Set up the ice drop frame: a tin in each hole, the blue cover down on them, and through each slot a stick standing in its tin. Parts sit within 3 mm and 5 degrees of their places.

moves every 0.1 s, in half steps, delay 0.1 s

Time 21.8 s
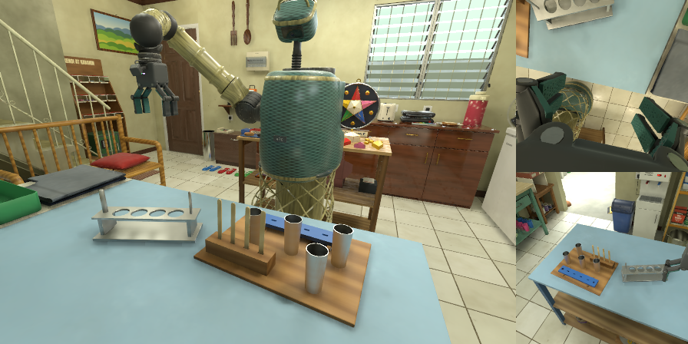C519 R421521451500600501411499546112e395436565

hold
R502502499
R503504498
R516508488
R536516475500498500500
R560522457500496500500e521488440
R579524444500494500460e528486420
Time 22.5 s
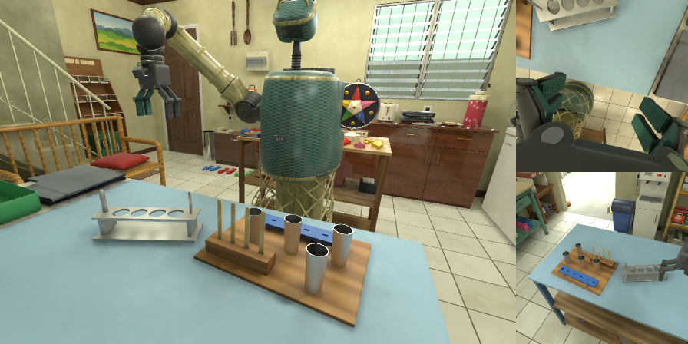C519 R425523448500600501411500546112e397435561

R588524436500494500460e538484412
R590524435500494500460e541488410
R592524434498494501465e543492409
R589522434497494499500e545496413
R590524435499492498500e547500412
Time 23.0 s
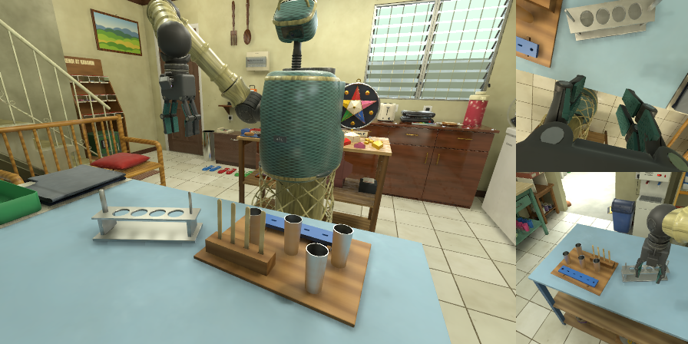C519 R451530430499600501409499540054e410431533

R591524433499494498500e551504411
R591524433499494498500e552506413
R590524435497494499500e554510417
R590522435497494499500e557512417
R590522435497494499500e559516418
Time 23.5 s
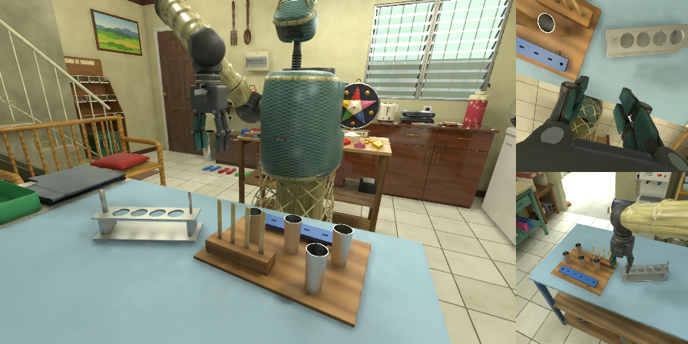C519 R472536414499600501406499535055e422432513

R592524434499494498500e560520420
R590524435500494500500e564524422
R589524434498494501500e566528426
R589524434497494499500e565530429
R589524434499494498500e566534430
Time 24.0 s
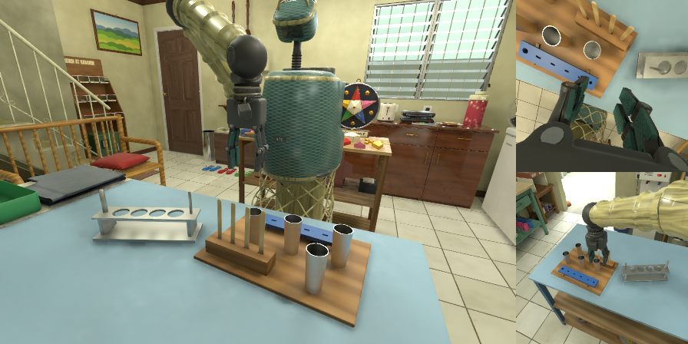C519 R497543397499600501405499530055e440438492

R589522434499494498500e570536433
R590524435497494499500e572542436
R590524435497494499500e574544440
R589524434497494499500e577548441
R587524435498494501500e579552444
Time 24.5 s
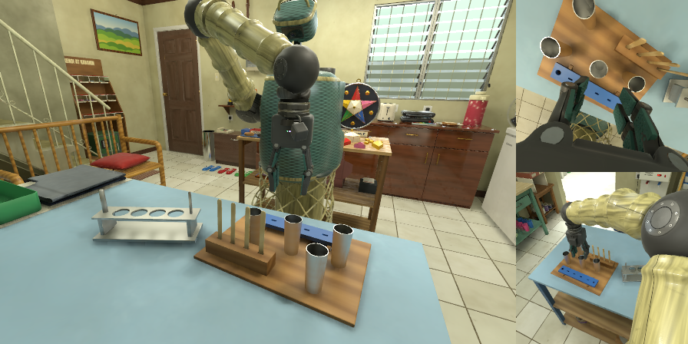C519 R524550378500600501403500524055e463452470

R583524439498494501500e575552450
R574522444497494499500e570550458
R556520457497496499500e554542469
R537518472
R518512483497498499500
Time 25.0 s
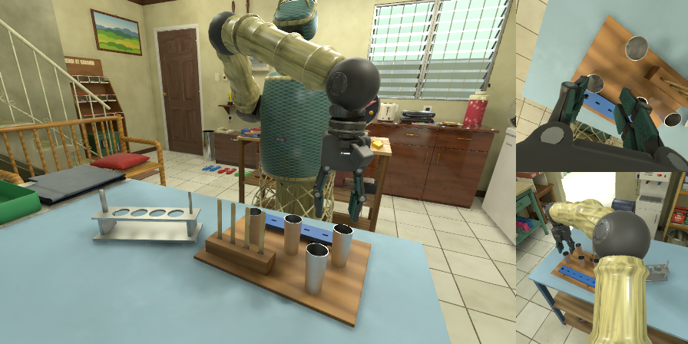C519 R543557364500600501402500519055e480464460

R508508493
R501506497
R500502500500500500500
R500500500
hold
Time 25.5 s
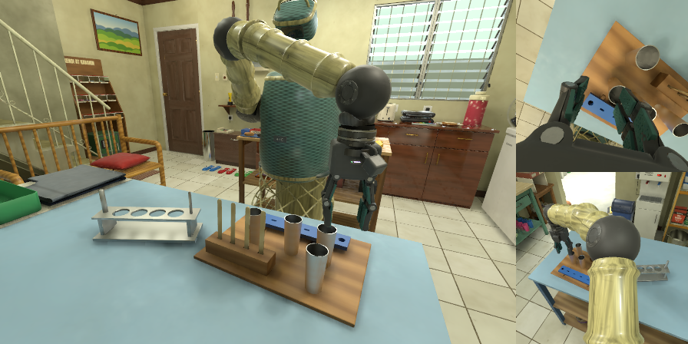C519 R545559363500600500402500519055e481465459

hold
R485502502
R470506503
R461512504
R465518504
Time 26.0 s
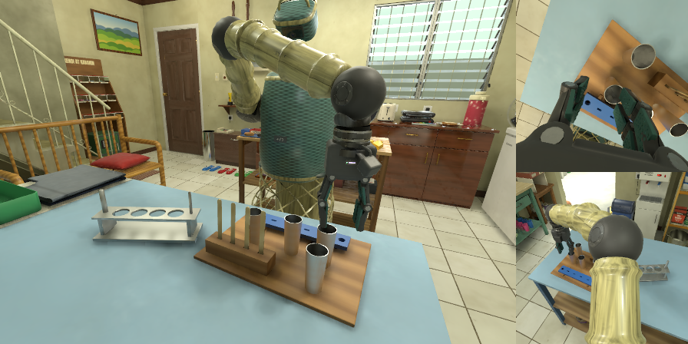C519 R541560363500600500402500519055e478465460

R480522502
R493522499
R500520500e496514493
R500518500
R500512500
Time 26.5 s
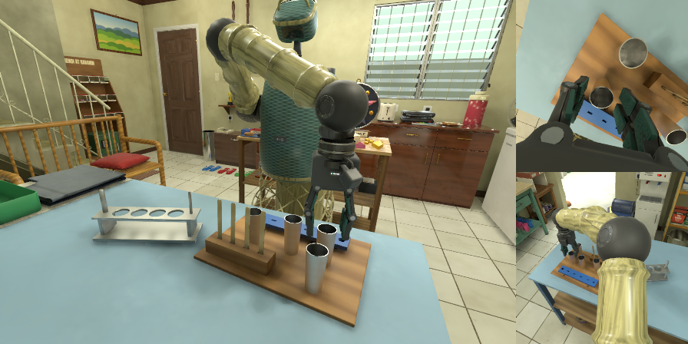C519 R537566363500600500402500519055e475467459

R500508500
hold
R500502500
R500502500500500500477
hold
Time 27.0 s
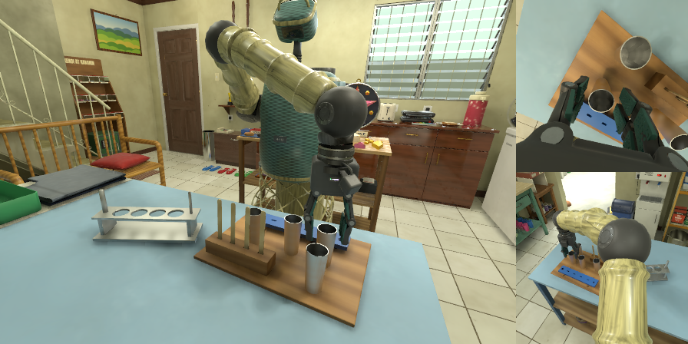C519 R537567363500600500402500519055e475468458

hold
hold
hold
hold
R501490502
R501478502
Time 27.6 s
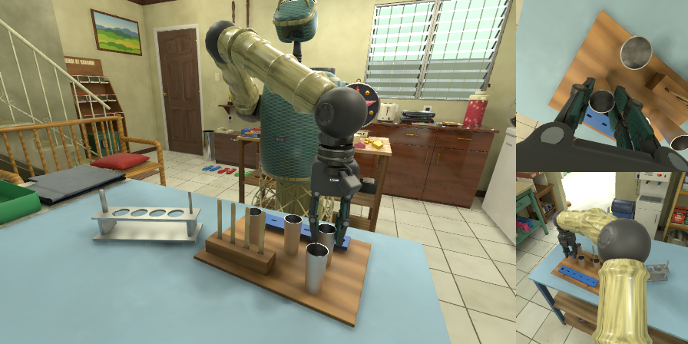C519 R537567363500600500402500519035e476467459

R500450500
R500422500e497468515
R497402502500498500500e494462522
R488398507500492500500e489460525
R464406513500478500500e466460529
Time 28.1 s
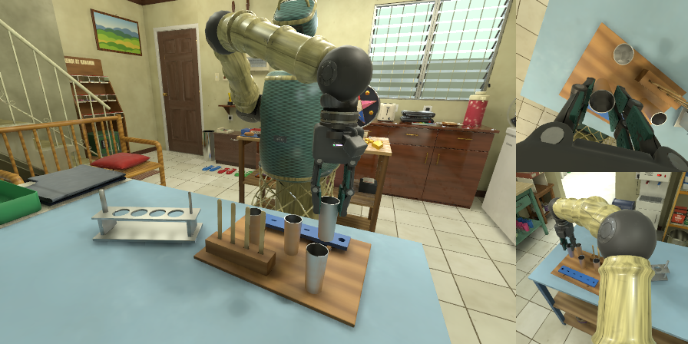C519 R536546364500600500401500516035e474459463

R436420520500464500500e440464532
R413444529502452499500e417476536
R400466534503444501500e403488536
R395484534501440502500e399498537
R395496534500440500500e402504537
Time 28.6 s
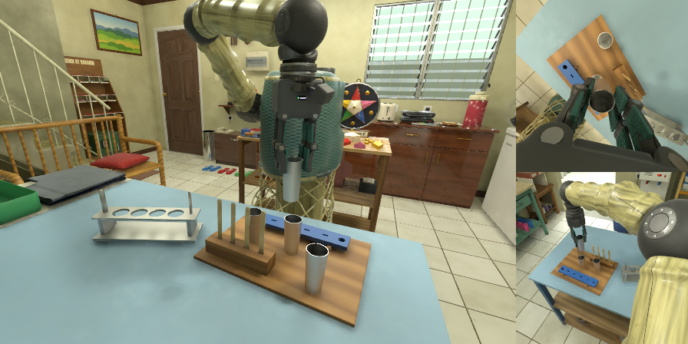C519 R513532371500600500404500471035e452453473

R396502536500440500500e403510539
R396500536501440502500e405514540
R396500536501438502500e410518540
R395500534501438502500e414518544
R395500534501440502500e418522546
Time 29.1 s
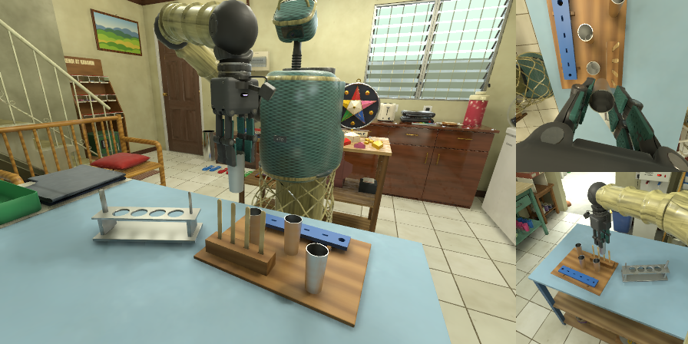C519 R487533380500600499432500427035e430455482

R396500536501440502500e419524548
R398500535500440500500e424526548
R401502533500442500500e431524548
R414514530501450502500e442528540
R430526523501458502500e452530529
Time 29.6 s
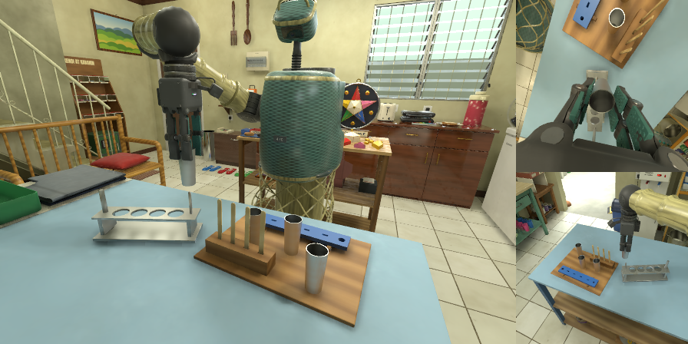C519 R457534389500600499485499401035e405463498

R455542514501472502500e466530517
R474552508500484500500
R490554503
R496546500500498500500
R500534500
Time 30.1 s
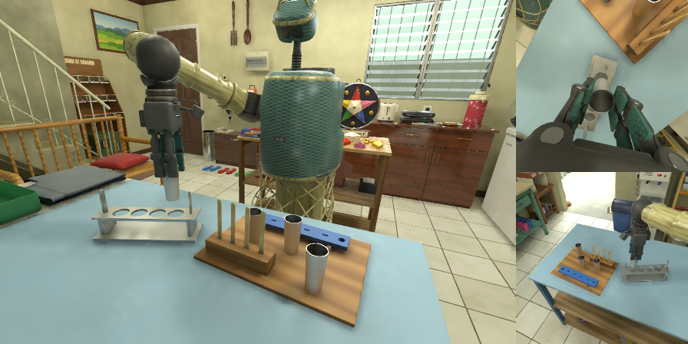C519 R450547391500600500500500400035e399470500

R503524501
R501514502
R500506500
hold
hold
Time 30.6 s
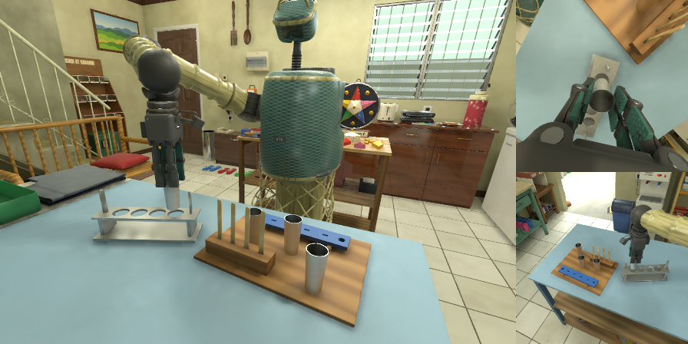C519 R450550392500600500500500400035e399471499

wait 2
R503506501e496508498
R505516502e497512495
R504532502e497514495
R504542502e496518493
R503548501e497522490
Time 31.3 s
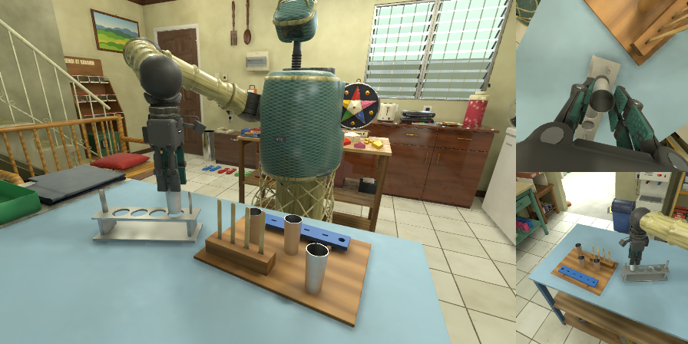C519 R451554392500600500500500400035e399473499

R501550502e497522490
R500542500e498518492
R500528500e499512494
R501516502e500508496
R501510502e499504498
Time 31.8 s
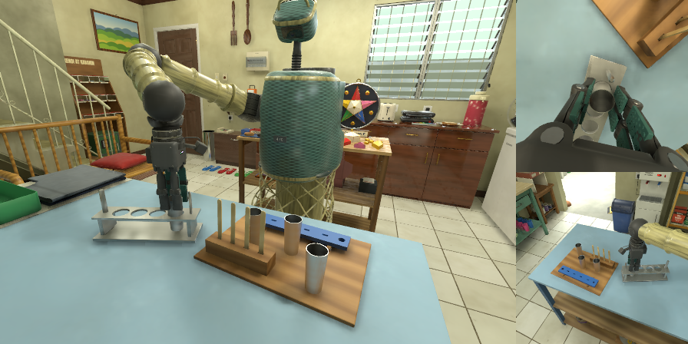C519 R451566392500600500500500400035e398478497

R500504500e501502497
R502502499500500500519e501502497
hold
hold
hold
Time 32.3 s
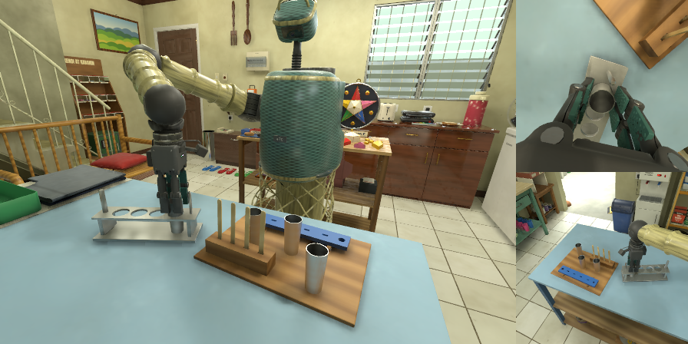C519 R451567392500600500500500400054e398479496

hold
R500498500
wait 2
R500492500
R502482499
R506462499
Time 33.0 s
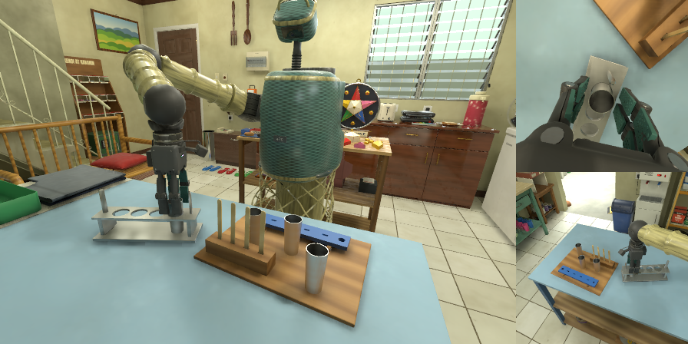C519 R451566392500600500500500400054e398478497

R515446498e510478501
R539436492e522474490
R565438484e538470474
R590452477e553472459
R603468474e560478452
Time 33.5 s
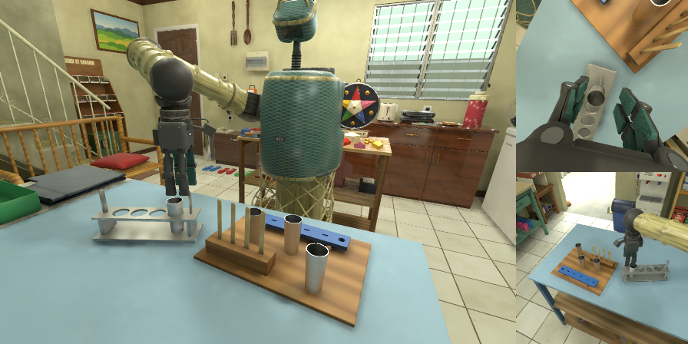C519 R461551389500600500500500400054e406471492

R606482472500502500500e564486447
R606492472e564492447
R603500474e563498448
R593508477e559502453
R573524482e546510460
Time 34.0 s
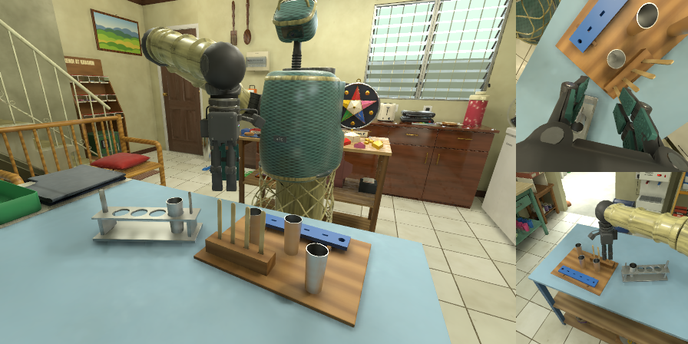C519 R487548383500600500499500400054e420468481

R552540487e532518468
R530546492e517522477
R512542498e506520485
R503528501e501512493
R500514500e499506498
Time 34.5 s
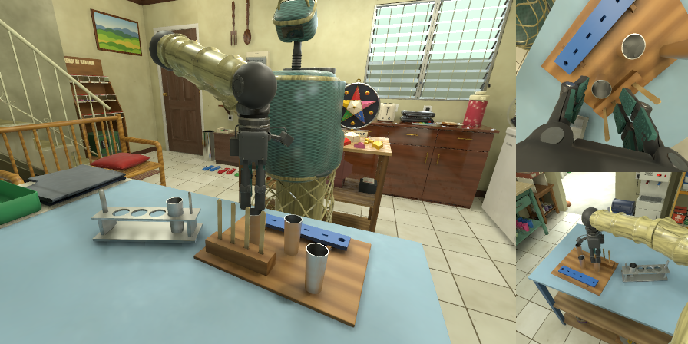C519 R499558380500600500499500400054e428473473

R500504500e501504497
hold
hold
R501506502
R503514501
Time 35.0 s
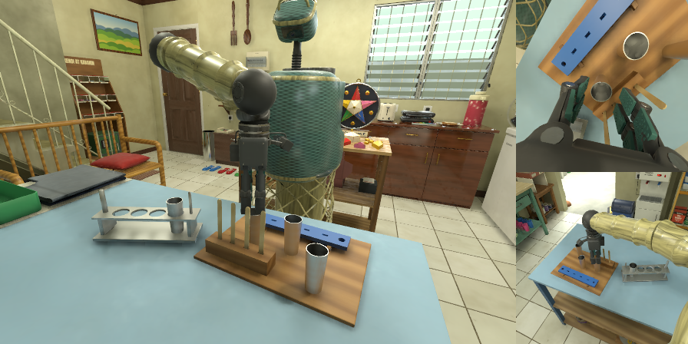C519 R499560380500600500499500400054e428474473

R503522501
R503528501
R501526502
R500520500
R500512500
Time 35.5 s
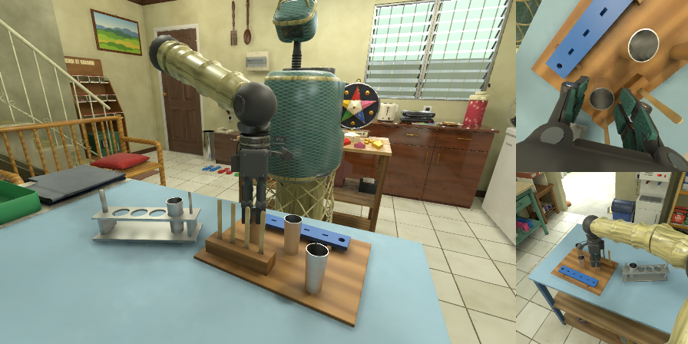C519 R500566380500600500499500400054e428476472

R500506500
hold
R500500500500502500477
hold
hold
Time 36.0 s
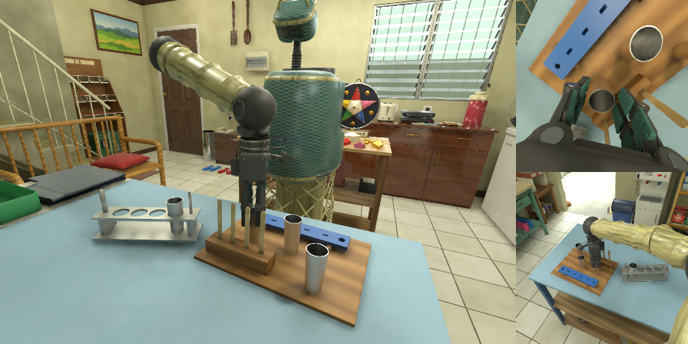C519 R500567380500600500498500400035e428476472

hold
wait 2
R500490500e498500501
R500478500e498496504
R501450502e500480509
R501422502e503466514
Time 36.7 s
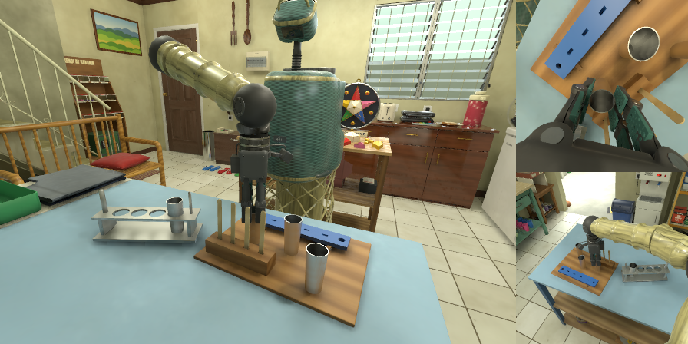C519 R500564380500600500498500400035e428474473

R492404502e500458521
R480402505e495460524
R451412511e474466535
R424428516500498500500e457474545
R403454520e445486549
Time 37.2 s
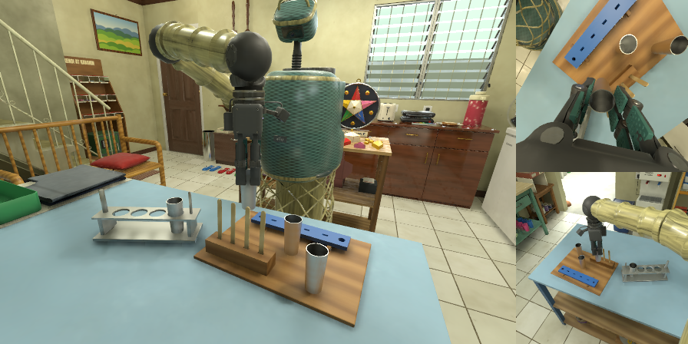C519 R492540382500600500498500400035e422464482

R395474522e443494550
R394490523e442504549
R393498522e443510546
R393500522e446510547
R394502521e449512545
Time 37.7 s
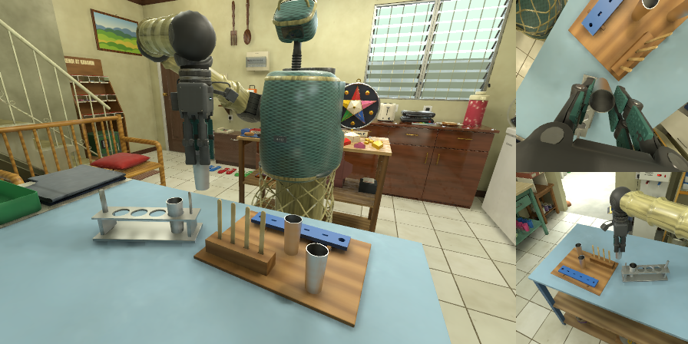C519 R464535387500600500499500400035e406465495

R403508520e455514542
R414520519e459518537
R436540513e469524522
R458556507e478526510
R481556504e487524501
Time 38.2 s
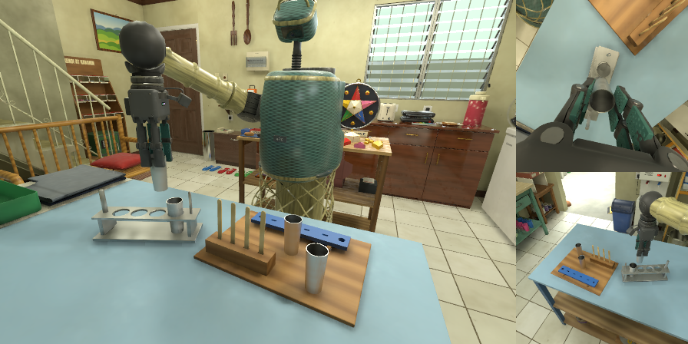C519 R441541392500600500499500400035e396471503

R495544503
R500528500
R502512499
hold
hold
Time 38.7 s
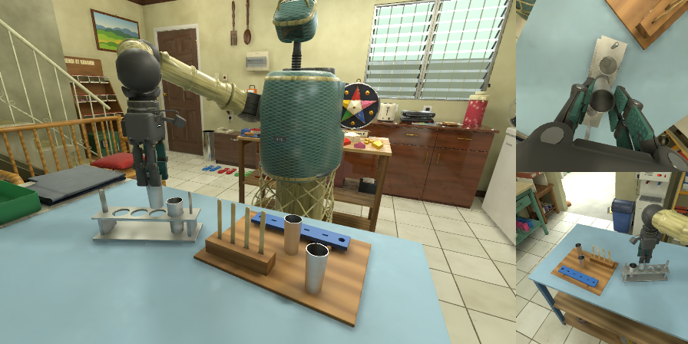C519 R439550392500600500499500400035e395474503

R500498500
hold
R500500500
R500506500500498500500
R500516500
R502532499
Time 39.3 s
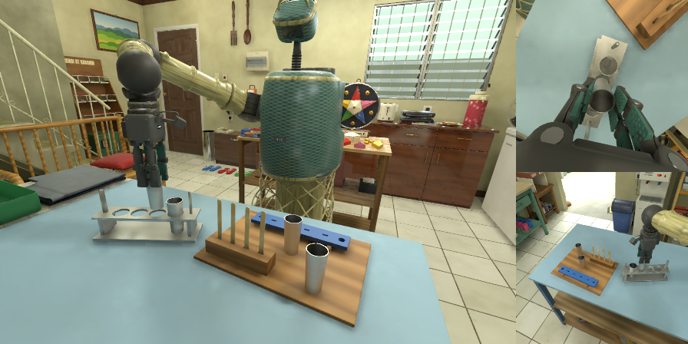C519 R439551392500600500500500400035e395474503

R502544499e495522491
R500550500e493526492
R500550500e495524491
R501540502
R501530502
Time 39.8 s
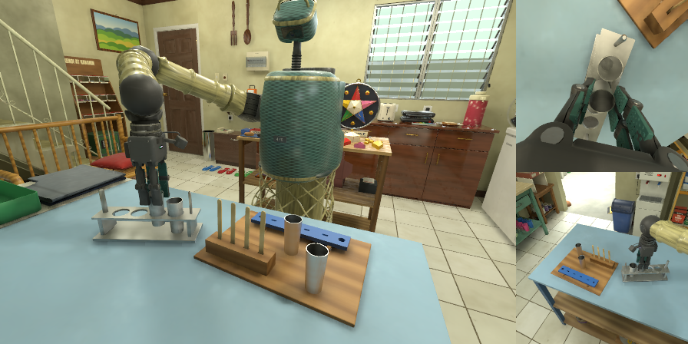C519 R439564392500600500500500400035e394480501

R500516500
R500508500
hold
R502502499500500500519
hold
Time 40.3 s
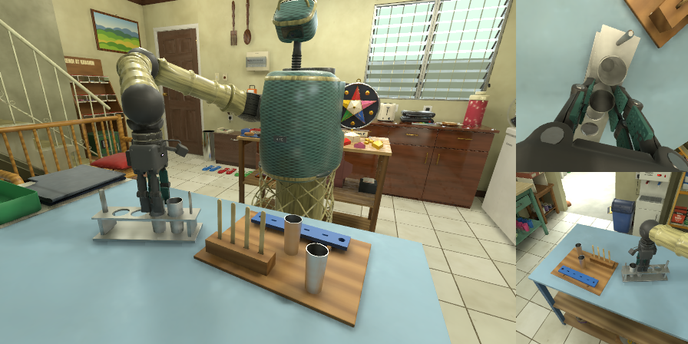C519 R439567392500600500500500400040e394481500

hold
hold
hold
hold
R500492500
R503482501
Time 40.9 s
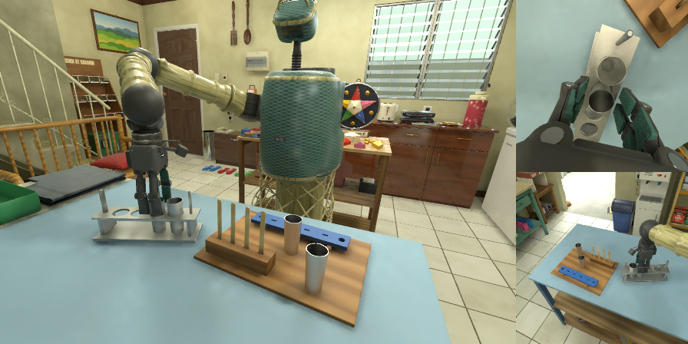C519 R439567392500600500500500400054e394481500

R509462500
R523444496e511478499
R550438488e525474483
R577442482e540470468
R596456475e550472458
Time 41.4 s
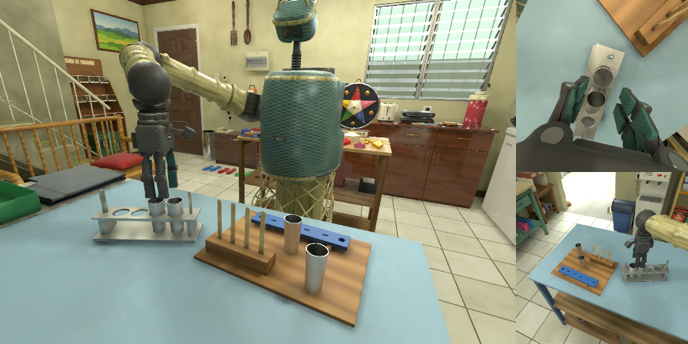C519 R449553390500600500500500400054e399474498

R605470475e555480451
R605486475e557488447
R607494474e560490448
R610500475e562494447
R608500476500500500500e564498447
